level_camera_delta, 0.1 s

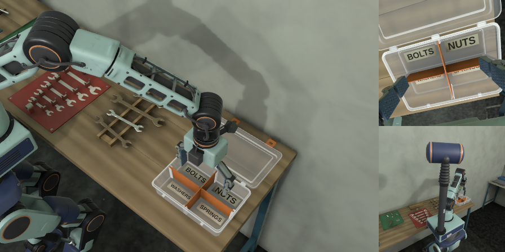R 38 969 582, 0 100 0, 78 0 -62, 138. Base. Camera 1851, 0 79 62, 100 0 0

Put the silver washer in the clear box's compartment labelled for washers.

R478469522500497500500
